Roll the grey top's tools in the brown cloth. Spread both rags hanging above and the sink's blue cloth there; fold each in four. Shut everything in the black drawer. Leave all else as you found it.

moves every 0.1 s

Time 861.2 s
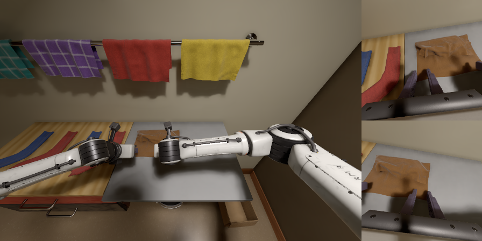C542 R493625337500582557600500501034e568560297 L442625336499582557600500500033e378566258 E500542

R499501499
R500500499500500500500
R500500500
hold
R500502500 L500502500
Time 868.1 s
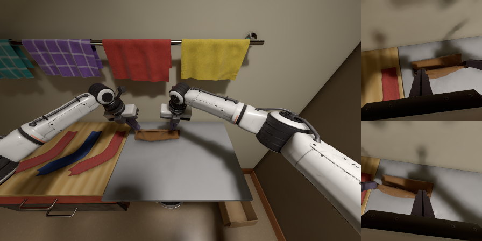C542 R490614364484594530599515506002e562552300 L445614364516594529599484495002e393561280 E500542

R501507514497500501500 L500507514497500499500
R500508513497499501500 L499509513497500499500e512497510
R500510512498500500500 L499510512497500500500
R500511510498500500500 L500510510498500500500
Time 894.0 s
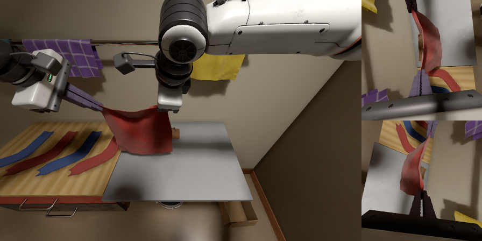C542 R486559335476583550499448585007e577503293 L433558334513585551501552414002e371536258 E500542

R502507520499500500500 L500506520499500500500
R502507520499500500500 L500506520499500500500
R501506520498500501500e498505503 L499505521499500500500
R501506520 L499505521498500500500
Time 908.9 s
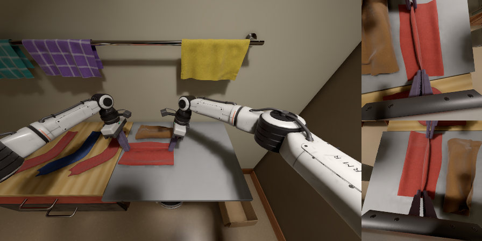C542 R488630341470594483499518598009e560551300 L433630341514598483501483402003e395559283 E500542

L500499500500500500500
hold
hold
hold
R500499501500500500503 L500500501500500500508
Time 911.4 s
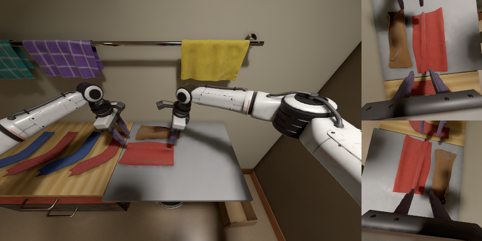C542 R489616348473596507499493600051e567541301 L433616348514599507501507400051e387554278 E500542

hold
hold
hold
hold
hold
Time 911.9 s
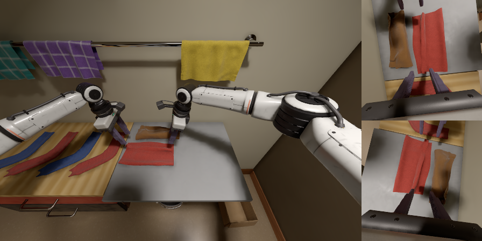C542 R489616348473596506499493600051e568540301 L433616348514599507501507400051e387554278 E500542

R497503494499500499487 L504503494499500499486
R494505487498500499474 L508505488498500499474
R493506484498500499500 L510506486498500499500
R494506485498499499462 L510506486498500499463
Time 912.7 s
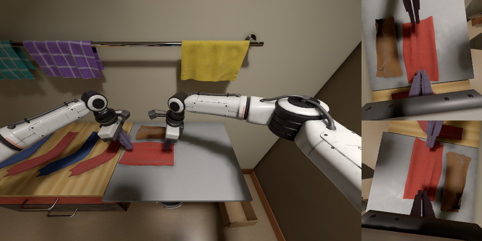C542 R483620336476597501499499600004e565542301 L441620337517599501501501400003e386556275 E500542

R495509489 L508510489
R497512493 L505513493
R497514494 L503514495
R497515494e496504500 L503514495
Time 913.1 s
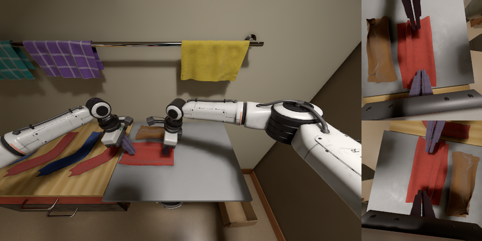C542 R481626333476597500499500600004e564545301 L443626334517599500501500400003e386559274 E500542

R497514494 L503515495
R497512496 L502513496
R499509501 L502508501
R500503508 L501503508
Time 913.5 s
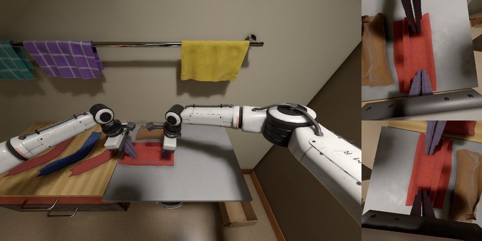C542 R481631332476597500499500600004e563547301 L444631333517599500501500400003e386561273 E500542

R500500511 L500500511
R500500511 L499500511
R500500511 L500500511
R499500511 L500500511
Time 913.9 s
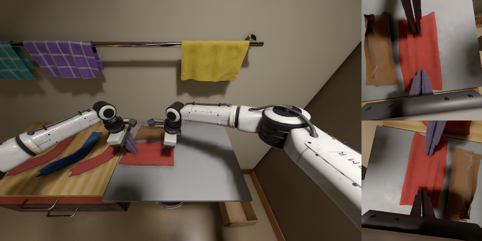C542 R481631337476597500499500600004e561548301 L444631338517599500501500400003e389561276 E500542

R500500510 L499500511
R500500510 L500500511
R500500511 L500500511
R500500511 L500500511
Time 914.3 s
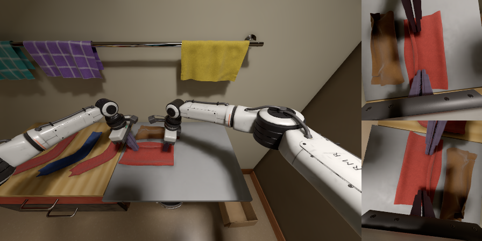C542 R481631342476597500499500600004e558549300 L444631343517599500501500400003e392561279 E500542

R500500511 L500500511
R500500511 L500500510
R499500511 L500500510
R500500511 L499500510
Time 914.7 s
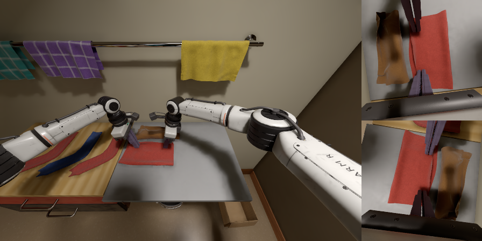C542 R480631347476597500499500600004e554549300 L444631348517599500501500400003e395561282 E500542

R500500507 L500500507
hold
hold
hold
hold
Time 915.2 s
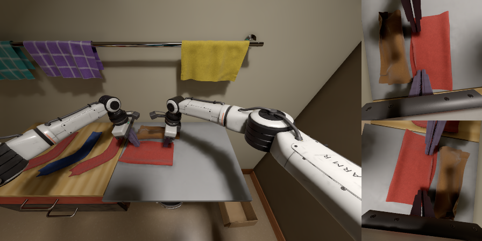C542 R481631348476597500499500600004e552550300 L444631349517599500501500400003e396561283 E500542

R500500500
R500499500500500499504 L500499500500500499505
R501494499 L500494499
R503488499500500500506 L501488499500500500507
R506482499 L503482498
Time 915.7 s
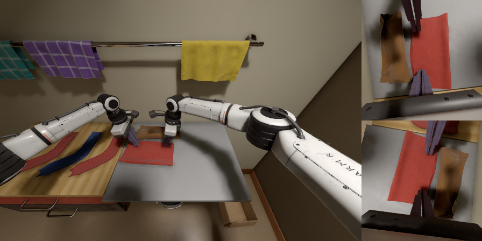C542 R481628348476597500499500600009e554548300 L444628349518598500501500400003e396560282 E500542

R509480498500501500504e515486503 L505481497500498500510
R514481498503501500500e524483503 L508484497499493500500e499491503
R519484499507500500503e532484502 L511488497498488501513
R523486499508500500500e537486499 L513492497498485502500
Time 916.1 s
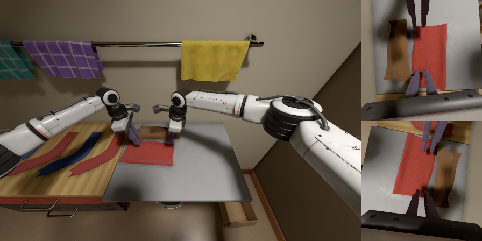C542 R487620347477597506500494600016e564542301 L447621347517599501511499401016e395557283 E500542

R524487498508500500503e536487497 L514494496498485502503
R524488498508500500500e532487496 L514494496498485502500
R523488499508500500503 L514494497498485502503
R524488499508499500500 L515495496498485502500
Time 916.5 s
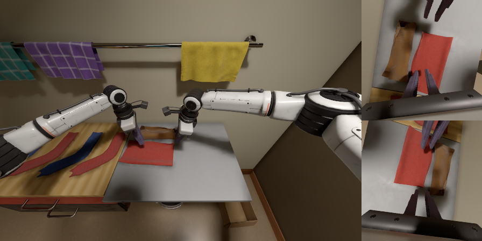C542 R498615347476595519500480598022e579537300 L453619346513599502534497406022e398557286 E500542

R524489499508499500503 L514495496498485502503
R524488499508500500500 L514494496498485502500
R524487498507500500503 L514493496498485502503
R524487498507500500500e526491488 L514494496498485502500
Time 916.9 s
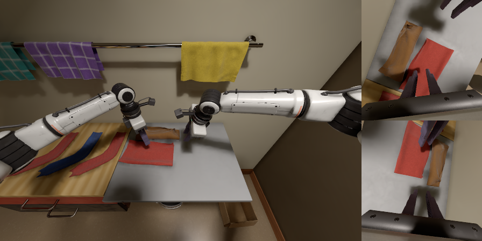C542 R507610346476593529499470595028e592533295 L459617344510599502553496415028e402557288 E500542

R524488499508500500503e525491487 L515495497498485501500
R523488500508500499500e523492487 L514496496498485501500
R522488501508500499503e521494487 L514497497498485502503
R523490502508500499500e521495486 L514500497499485502500
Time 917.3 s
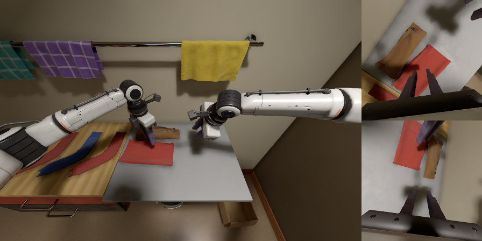C542 R519603346476588542499456590034e603529289 L466614342507600501573495432031e407556291 E500542

R523491503508500499503 L514502497499485501500
R522490503509500499500 L514503497499485501500
R522490504509499499503 L514504498500485501500
R522490504508499499500 L514504497500485501500
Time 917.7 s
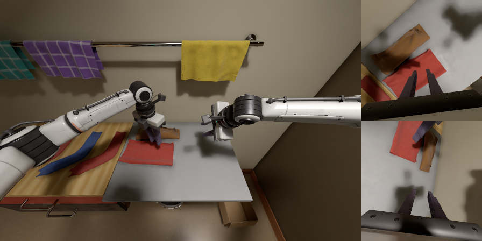C542 R529598347477581554498445583040e612528282 L472615341505600501587496451031e412558293 E500542

R522490504508500498503 L514504497499485501503
R522490504508500498500 L514504497499485501500
R522490504508500499503 L514503497500485501500
R522490503509500499500 L514503497500485501500
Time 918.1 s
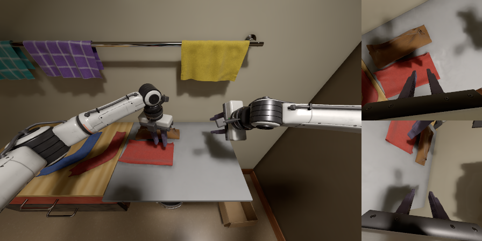C542 R539594349478574563497435576046e620529274 L478617340503600501596498473034e417559294 E500542

R521491503509499498500 L514503497499485501500
R520491503508499499500 L513503498499486502500
R518492503507500499504 L512503498500488501500
R514493502505500499500 L509502498500491501500e507499502
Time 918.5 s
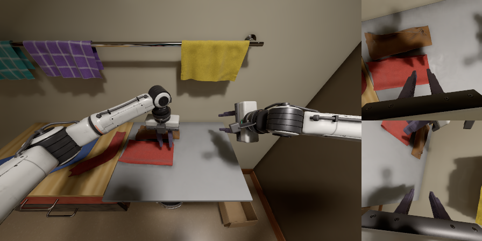C542 R548590350479566572495426567050e626531266 L484618339500600501600500494034e423561296 E500542

R510495502504500499500 L506501499500493500500
R505497501 L504501500500496500500
R502499500
L500500500
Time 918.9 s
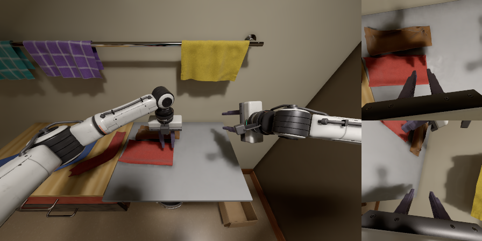C542 R550588350480564574494424564050e628531263 L486618338500600500600500501034e425560296 E500542

hold
hold
L500503500
L500507499
L500510499
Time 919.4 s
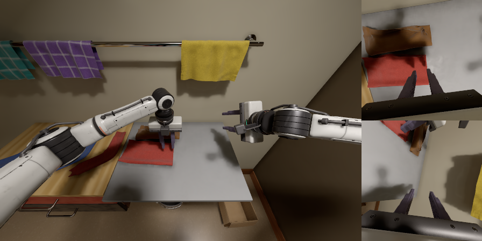C542 R550588350480564574494424564050e628531263 L486620338500600501600500501034e424561296 E500542

L501513499
L502515499
L502516499
L501515499
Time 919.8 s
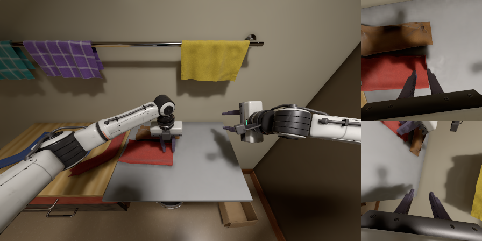C542 R550588350480564574494424564050e628531263 L487627338500600500600500501034e425564295 E500542

L500514499
L501511499499500499500
L501508499
hold
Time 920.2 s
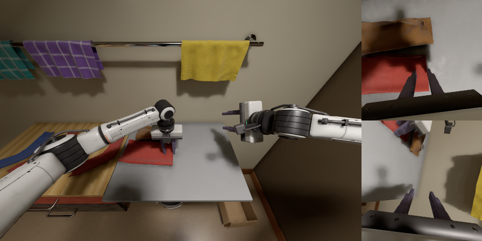C542 R550588350480564574494424564050e628531263 L487631337501600499600500501034e425566294 E500542

L500501500
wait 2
L500501500
L500503500
L500504500
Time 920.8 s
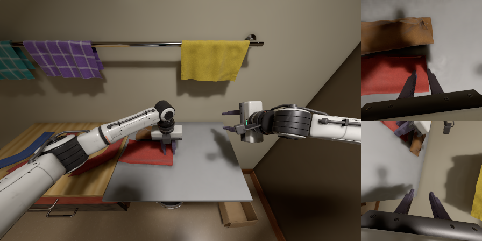C542 R550588350480564574494424564050e628531263 L487632337501600500600499501034e426567294 E500542

L500504500
L500504500
L500504500
L500505500500500500492
L499504500
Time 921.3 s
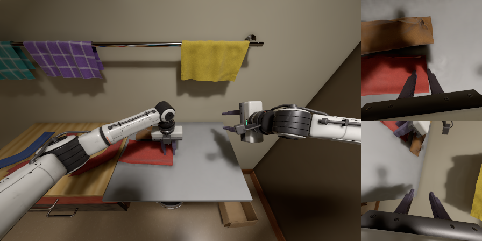C542 R550588351480564574494423564050e628531264 L487633338500600500600500501035e426567294 E500542

hold
hold
hold
L500503499
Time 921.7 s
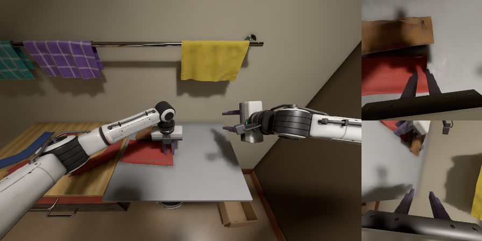C542 R550588351480564574494424564050e628531264 L487633338500600500600500501027e426567294 E500542

L499503499500500500495
L498504500
L497504500500500500494
L496504500
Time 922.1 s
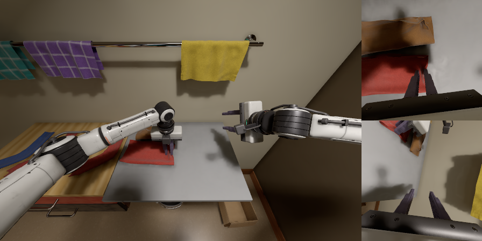C542 R550588351480564574494424564050e628531264 L486633338500600500600500501016e425567294 E500542

L496504499500500500494
L495504499
L495504499499500500497
L495504499
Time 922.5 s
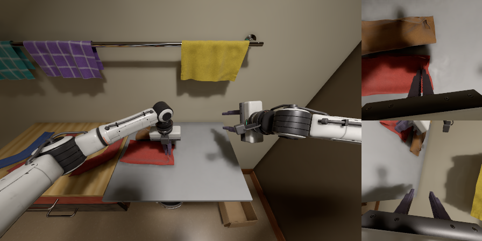C542 R550588351480564574494424564050e628531264 L485633337500600500600500501005e424567293 E500542

L495504500500500500495
L495504500
L495504499
L496504499
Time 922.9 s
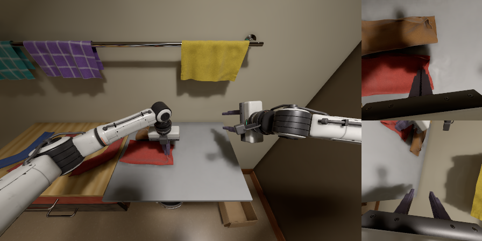C542 R550588350480564574494424564050e628531264 L484633337501600501600499501003e423567293 E500542

L496504500
hold
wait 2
L498502499
L497500499
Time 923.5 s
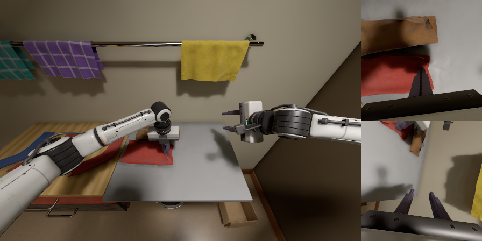C542 R550588351480564574494424564050e628531264 L484633337501600500600499501003e422567293 E500542

L498497500
L499493500
L499491500
L499490500499500500500
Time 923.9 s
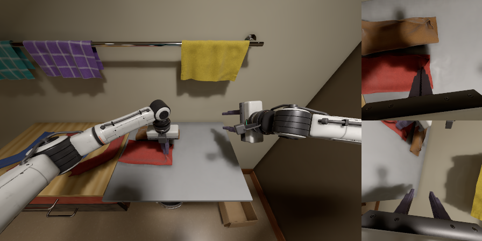C542 R550588350480564574494424564050e628531263 L483631337500600500600500501003e422566293 E500542

L500491500
L500492500
L500494500500500501500
L499495500
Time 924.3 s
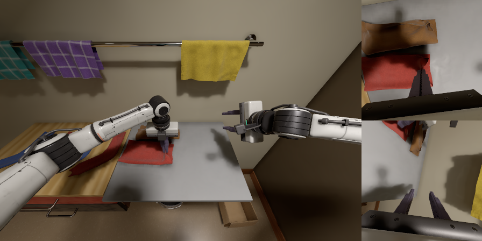C542 R550588350480564574494424564050e628531263 L483627337500600499600500501003e422565294 E500542

hold
hold
hold
L501503500
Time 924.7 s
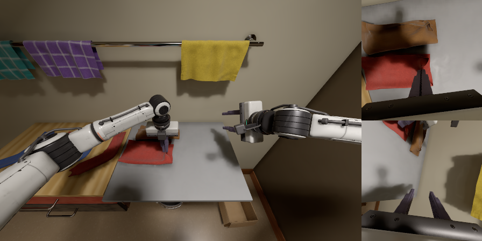C542 R550588350480564574494424564050e628531263 L482626337499600499600501501003e422565294 E500542

L501506500
L501508500500500499500
L501508500
L501507500
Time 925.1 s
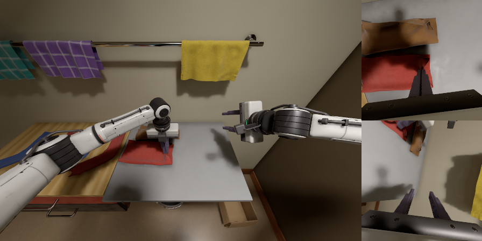C542 R550588350480564574494424564050e628531263 L483629337500600499600500501003e422566293 E500542

L502507500501500500510
L502505500501500500507
L501502500500500501516
hold
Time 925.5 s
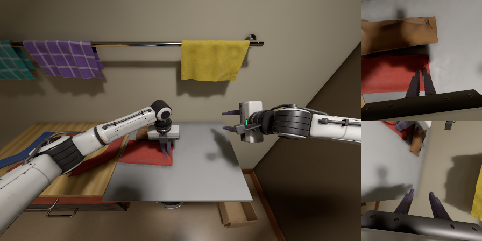C542 R550588350480564574494424564050e628531263 L484631337499600500600501501013e423567293 E500542

L501499500500500501515
L501500500500500501500
L500500500500500501509
L500500500500500501500
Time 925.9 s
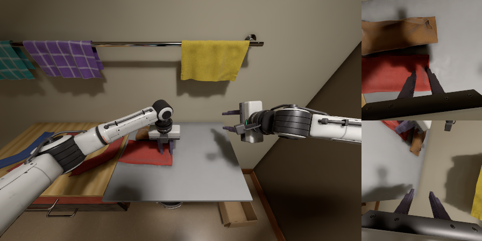C542 R550588350480564574494424564050e628531263 L484631337498600500600502501037e424567294 E500542

L501500500500500501500
hold
hold
hold
L500501500
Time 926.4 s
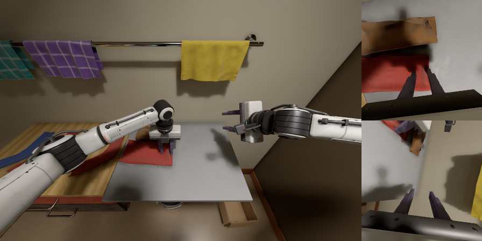C542 R550588350480564574494424564050e628531263 L484631337497600500600503501037e425566294 E500542

L500503500
L500504500
L500504500
L500503500
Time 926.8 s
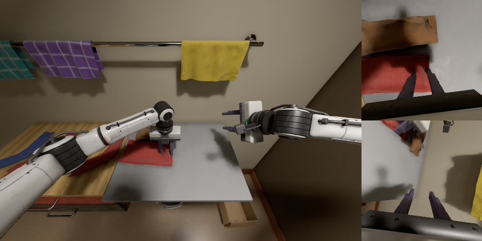C542 R550588350480564574494424564050e628531263 L484632337497600500600503501037e425567294 E500542

L500504500
L500505500500500500492
L499506500
hold
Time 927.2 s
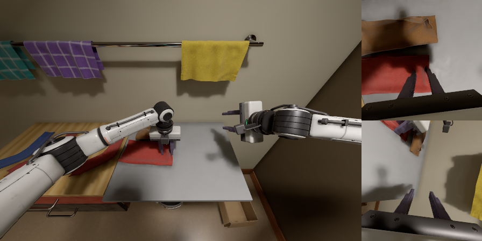C542 R550588351480564574494423564050e628531264 L484633338498600500600502501035e425567294 E500542

L499505500
hold
hold
L497504499500500501496
L496504499
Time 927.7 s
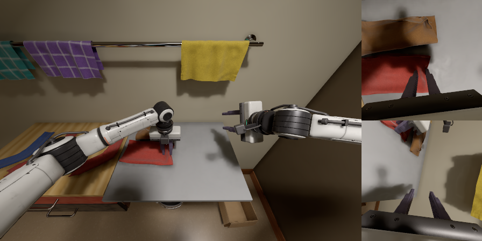C542 R550588350480564574494424564050e628531264 L484633337498600500600502501025e424567293 E500542

L495505499500500501494
L495505500
L495505500499499501495
L495505499
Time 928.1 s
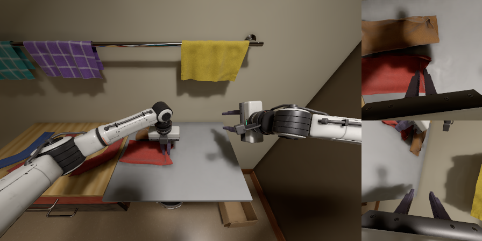C542 R550588351480564574494424564050e628531264 L483633338498600500600502501014e423567293 E500542

L495505499500500501496
L494504499
L494505499499500501496
L495505499
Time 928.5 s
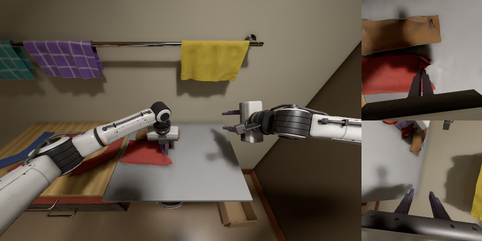C542 R550588351480564574494424564050e628531264 L481633337498600500600502501005e422567293 E500542

L495505499
L494505500
hold
L495505499
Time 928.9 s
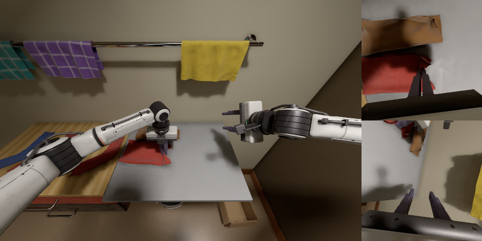C542 R550588351480564574494424564050e628531264 L480633338498600500600502501005e422567293 E500542

hold
hold
hold
hold
L497501499
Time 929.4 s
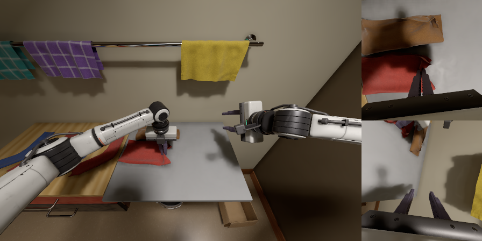C542 R550588351480564574494424564050e628531264 L480633337498600500600502501005e421567293 E500542

L497497499
L498491500500500501495
R500500500 L499485500
L498482500
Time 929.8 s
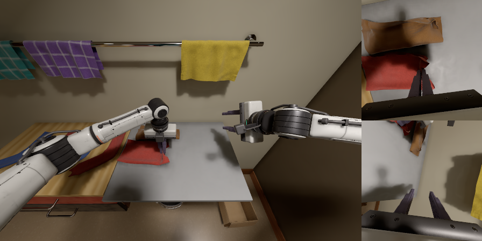C542 R550588350480564574494424564050e628531264 L479628337497600500600503501003e421566293 E500542

L496482501
L494484501500500499500
L491485501499501498500
L489486501499501497500
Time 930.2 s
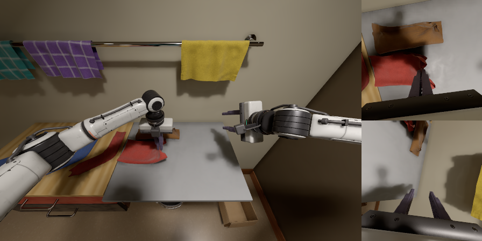C542 R550588350480564574494424564050e628531264 L476621338499600500600501500003e418563293 E500542

L487487501500501497500
L486489501500501496500
L485492501500501496500
L483495501499501496500
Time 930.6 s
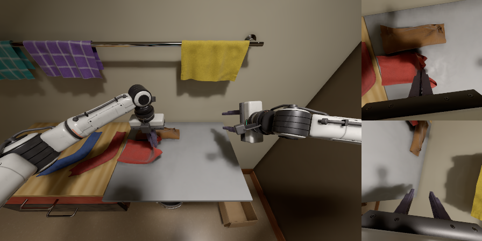C542 R550588350480564574494424564050e628531263 L469616338504600500600496499003e410562291 E500542

L483495501500501496500
L483495502500501496500
L483497502500501496500
L483499501499501495500
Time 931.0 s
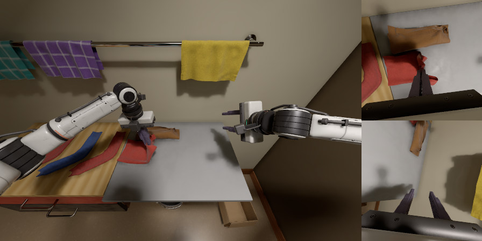C542 R550588350480564574494424564050e628531263 L461615339511599499599489497003e403561287 E500542

L482501501500501495500
L482503502500501496500
L483505501500501496500
L483505502500501496500
